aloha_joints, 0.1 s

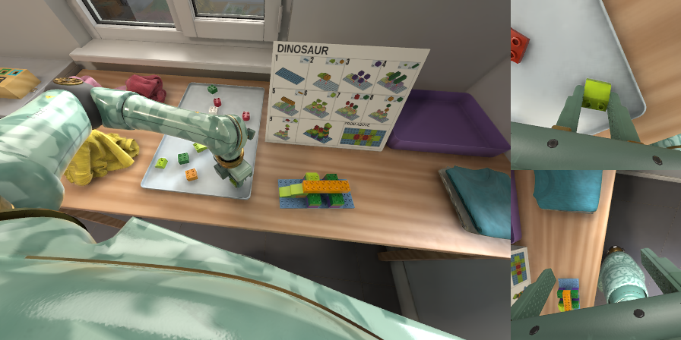R joints 165 77 -126 96 -137 150 -166, 417 -488 356, 0 0 -100, -85 -53 0, 110. L joints 81 43 -94 127 97 -101 -93, 378 151 27, 0 -1 -100, -49 -87 1, 31. Torso joints 231. Base. Camera 176 20 506, 46 15 -87, 31 -95 0
[1.417, 0.756, -1.647, 2.210, 1.699, -1.766, -1.619, 0.28, 2.871, 1.342, -2.194, 1.672, -2.384, 2.612, -2.898, 1.00, 0.231, 0.000, 0.000, 0.000]

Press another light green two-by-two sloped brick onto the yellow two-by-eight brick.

[1.427, 0.757, -1.646, 2.215, 1.712, -1.771, -1.614, 0.00, 2.871, 1.343, -2.194, 1.672, -2.384, 2.612, -2.898, 1.00, 0.231, 0.000, 0.000, 0.000]
